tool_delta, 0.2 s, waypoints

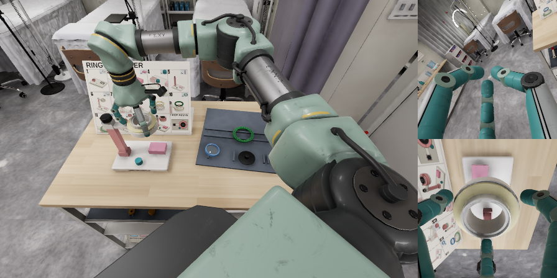R -216 414 438, 0 100 2, -52 2 -86, 99, tips 0 -58 147, 50 28 147, -50 27 147. L -513 293 -205, -41 10 91, 90 18 39, 12, tips 0 14 147, 12 -7 146, -13 -7 146. Base. Head -40 49. Camera 1415, 0 75 66, 100 0 0

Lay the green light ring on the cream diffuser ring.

R500500490500500500502t500499500i502501500m499501500 L500501500500500500501t500500500i500500500m500500500 B500500500
